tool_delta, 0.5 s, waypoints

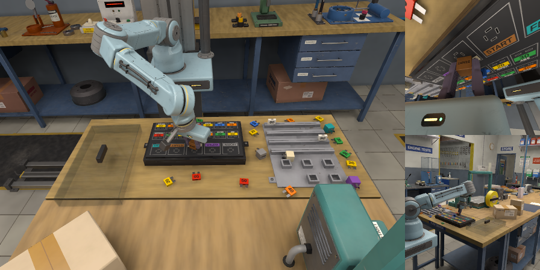R -68 565 607, 9 98 17, -88 0 47, 25. Base. Camera 1485, -3 66 75, 100 5 0

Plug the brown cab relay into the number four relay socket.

R500500500500496500515 B500500500
